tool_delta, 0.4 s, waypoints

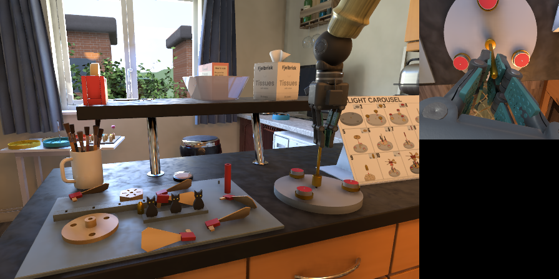R 301 146 684, -1 100 0, 100 1 -3, 7. Base. Camera 311, 0 21 98, 100 0 0

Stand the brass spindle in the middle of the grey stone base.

R505490500500500592493 B500500500
